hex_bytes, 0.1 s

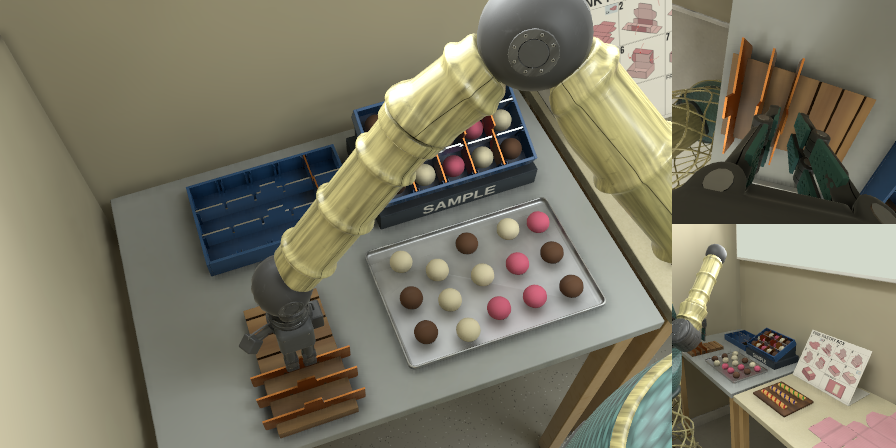R -130 1146 488, -1 100 -1, -32 0 95, 22. Base. Camera 2100, -5 84 54, 100 6 0

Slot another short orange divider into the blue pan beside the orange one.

8007FF84E8007F280DCDB800800800
